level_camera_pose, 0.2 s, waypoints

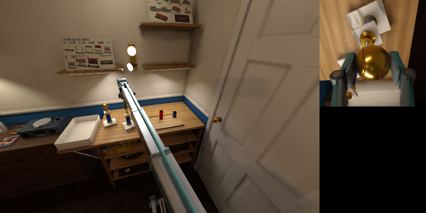R -327 510 889, -2 100 -1, 22 0 -98, 49. Camera 783, 0 50 86, 100 0 0
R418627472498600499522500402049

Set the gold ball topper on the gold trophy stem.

R414629474500600500529500404040
